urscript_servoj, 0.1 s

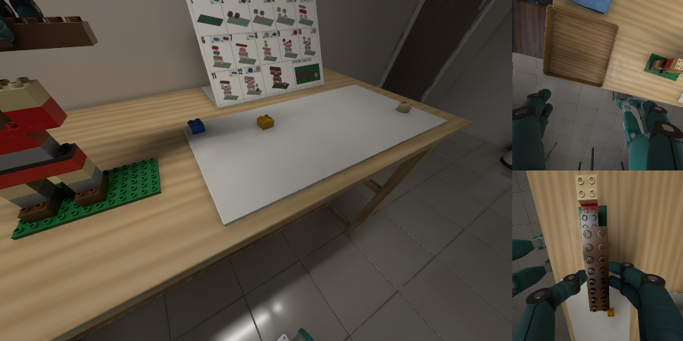R joints 114 37 -83 86 104 -85 85, 484 1 982, -2 0 -100, 97 -23 -2, 25, tips 0 -22 145, 12 20 146, -12 21 146. L joints 106 93 -67 96 -72 106 -60, 441 400 1124, 0 0 -100, 0 -100 0, 126, tips 0 75 145, 12 -74 147, -12 -74 147. Torso joints 454. Base. Head -39 46. Camera 169 -51 999, 54 -44 -72, -63 -78 0
servoj([1.9857, 0.6422, -1.4531, 1.4933, 1.8174, -1.4768, 1.4829]) # right
rq_move(204) # right
set_thumb([0.000, -0.022, 0.145]) # right
set_index([0.012, 0.020, 0.146]) # right
set_middle([-0.012, 0.021, 0.146]) # right
servoj([1.8467, 1.6301, -1.1727, 1.6673, -1.2505, 1.8506, -1.0500]) # left
rq_move(0) # left
set_thumb([0.000, 0.075, 0.145]) # left
set_index([0.012, -0.074, 0.147]) # left
set_middle([-0.012, -0.074, 0.147]) # left
set_torso([0.454])
set_base([0.000, 0.000, 0.0000])
set_head([-0.6794, 0.7983])

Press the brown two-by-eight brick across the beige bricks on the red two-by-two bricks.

servoj([1.9986, 0.4911, -1.4449, 1.2717, 1.8142, -1.5044, 1.4232]) # right
rq_move(234) # right
set_thumb([0.000, 0.006, 0.132]) # right
set_index([0.012, -0.003, 0.137]) # right
set_middle([-0.012, -0.001, 0.137]) # right
servoj([1.8466, 1.6308, -1.1723, 1.6674, -1.2494, 1.8502, -1.0501]) # left
set_head([-0.6772, 0.7975])
